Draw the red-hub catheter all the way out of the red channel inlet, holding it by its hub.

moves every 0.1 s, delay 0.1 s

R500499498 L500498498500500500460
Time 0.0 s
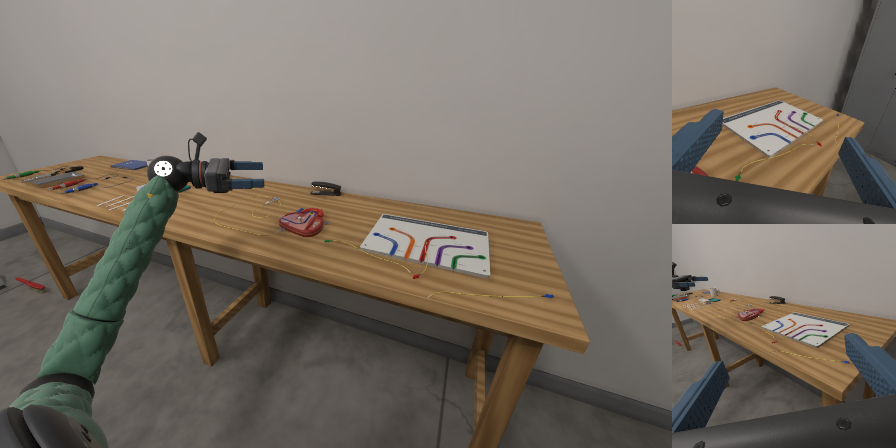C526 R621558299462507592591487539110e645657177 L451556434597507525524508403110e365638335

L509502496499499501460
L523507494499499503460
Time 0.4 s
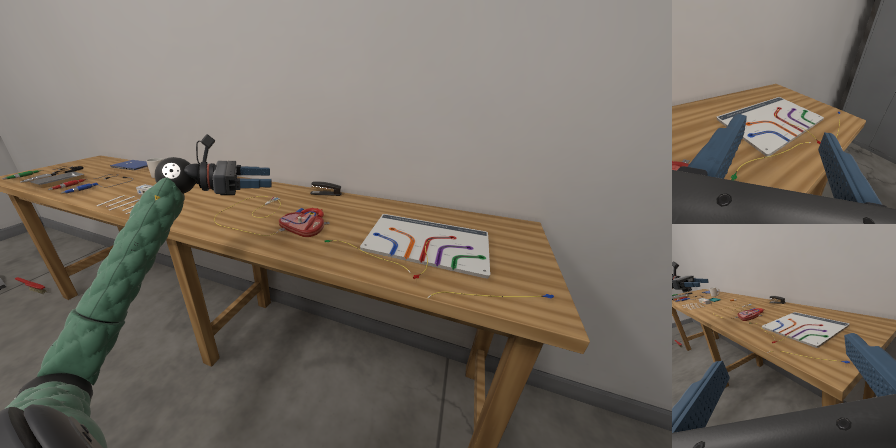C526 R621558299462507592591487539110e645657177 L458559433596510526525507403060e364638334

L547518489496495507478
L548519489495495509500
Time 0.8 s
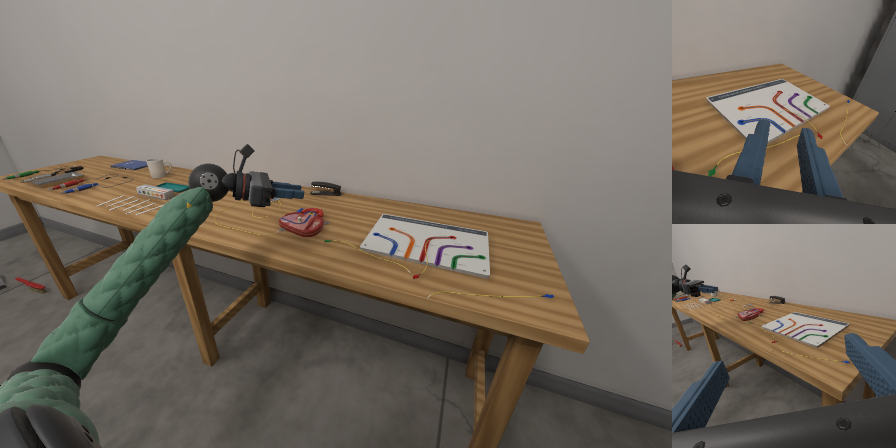C526 R621558299462507592591487539110e645657177 L479568429592524531531503405028e360631336

L547521489494494510500
L545521490494494511500
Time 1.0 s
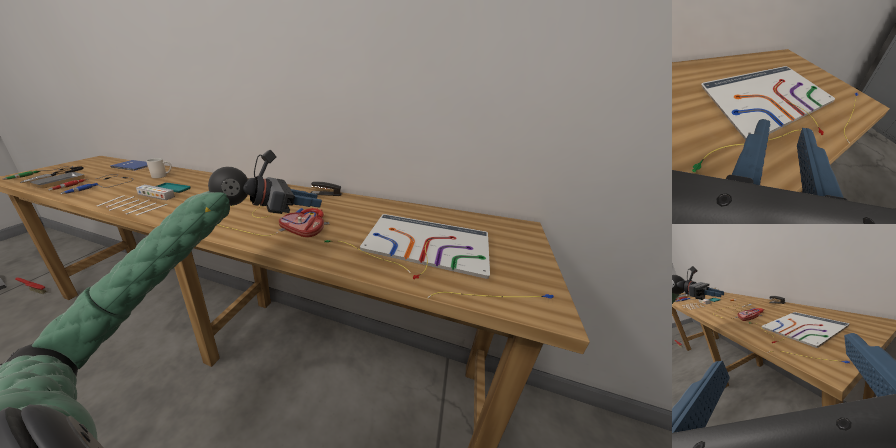C526 R621558299462507592591487539110e645657177 L489574427588532535536502407028e358624340

L543521490494493511500e516479531
L541520490494493511500e533503532
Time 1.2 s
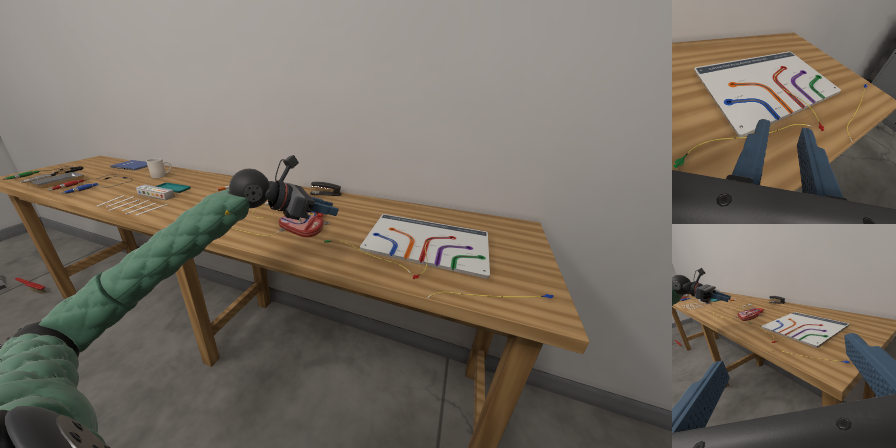C526 R621558299462507592591487539110e645657177 L499579425583541537540501409028e358617345

L542521490494494511500e543512533
L544523490494494511500e548513533
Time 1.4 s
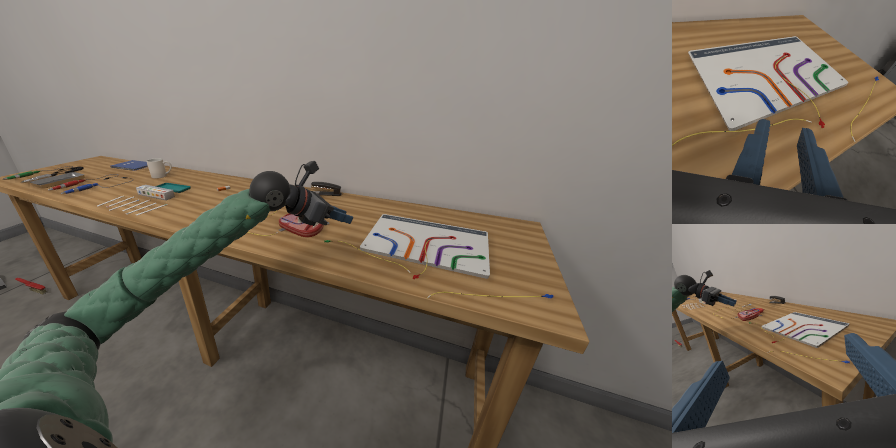C526 R621558299462507592591487539110e645657177 L508584423578549539545500411028e364616352

L544523489494494510500
L545525489494494510500
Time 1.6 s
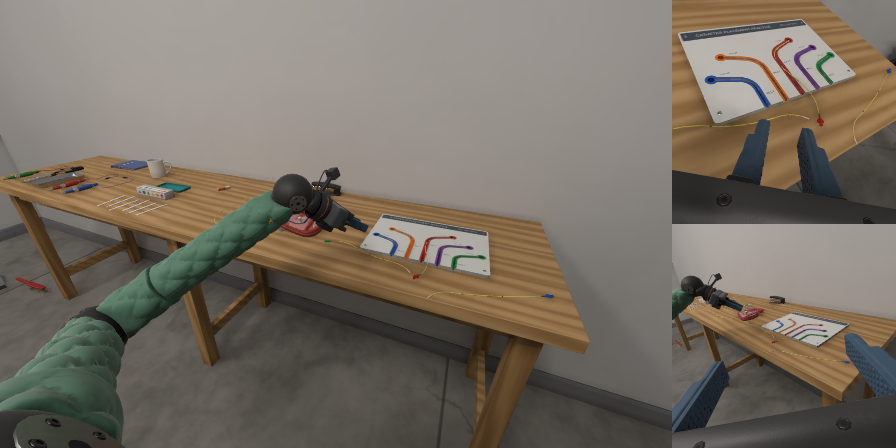C526 R621558299462507592591487539110e645657177 L518589421572557540549499413028e373619358

L545526490494494510500
R500499499 L544528491495494509500
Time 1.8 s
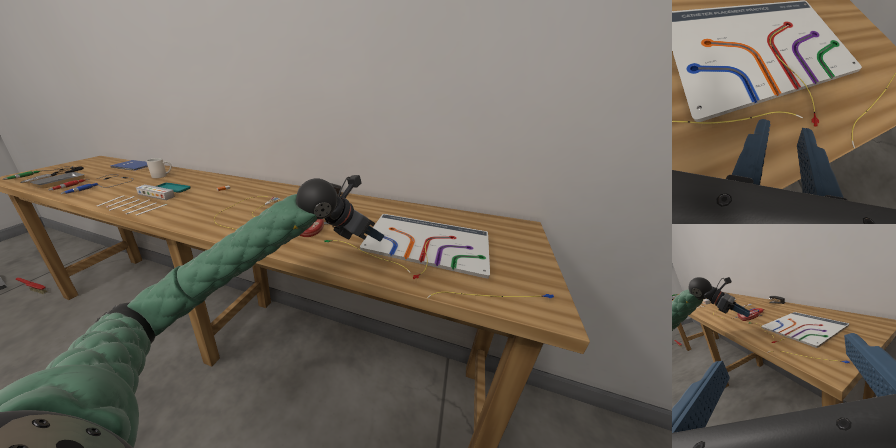C526 R621558298462507592591487539110e644657177 L528595419565564540553499415028e384622364

L541529492495495508500
L539531492496496507500
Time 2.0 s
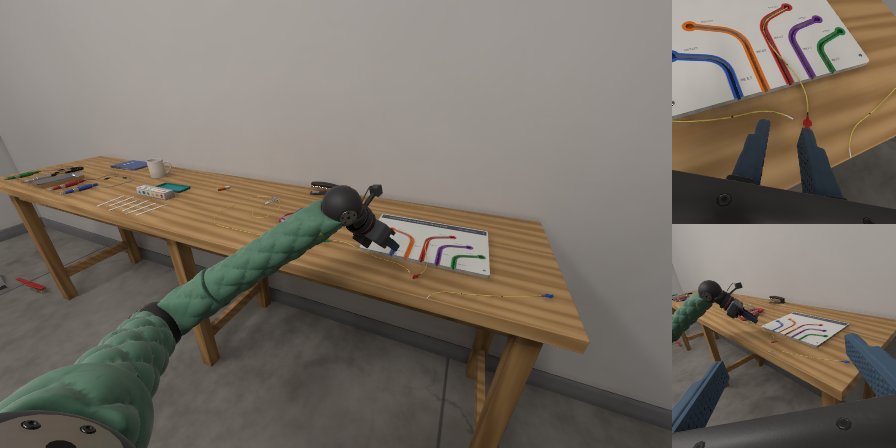C526 R620558299462507592591487539110e644657177 L537602417559570540557499418028e396625369

L535530494497497505500
L527527496499498503500
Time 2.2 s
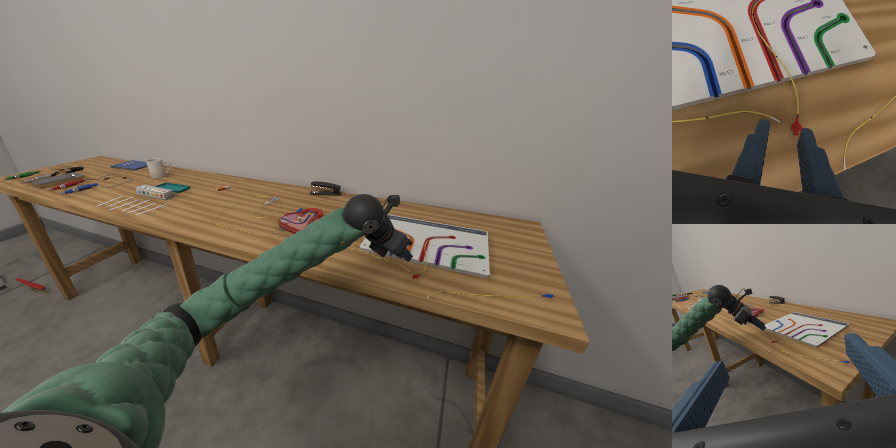C526 R620558298462507592591487539110e644657177 L546609416555574540559500419028e406629372

L518519498
L508509499500500500500
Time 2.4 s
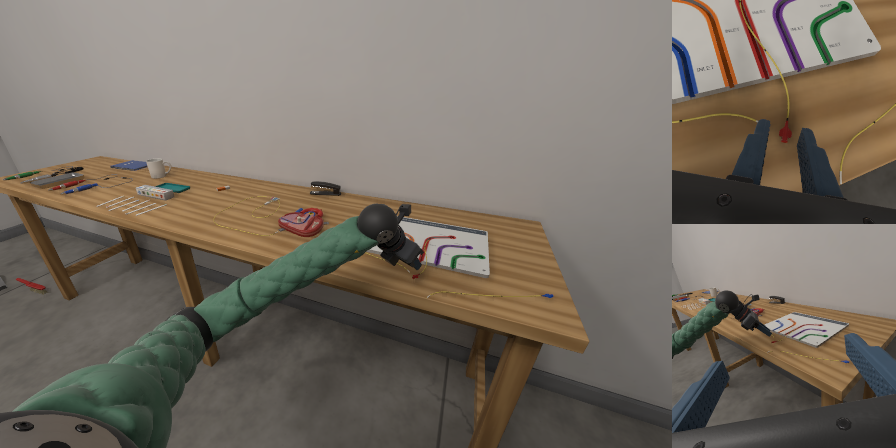C526 R620558298462507592591487539110e644657176 L551615416553575540560500420028e412632372

hold
hold
